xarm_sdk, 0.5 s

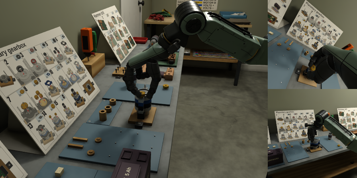R 584 -19 105, 0 0 -100, 81 -59 0, 23, tips 19 33 148, 30 64 145, 7 86 150, -13 50 72. Camera 754 659 437, -19 -89 -42, -98 21 0
arm.set_servo_cartesian([583.8, -18.9, 104.8, -179.8, -0.2, 54.0])
arm.set_gripper_position(170)
arm.move_thumb(18.9, 33.0, 147.9)
arm.move_index(29.8, 63.9, 145.3)
arm.move_middle(6.8, 86.2, 150.1)
arm.move_ring(-13.4, 50.0, 71.9)

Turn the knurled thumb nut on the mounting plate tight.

arm.set_servo_cartesian([582.6, -29.3, 105.1, -179.9, -0.1, 53.4])
arm.set_gripper_position(227)
arm.move_thumb(18.9, 32.0, 147.9)
arm.move_index(30.6, 81.2, 149.9)
arm.move_middle(7.9, 81.5, 149.6)
arm.move_ring(-13.4, 48.3, 79.4)
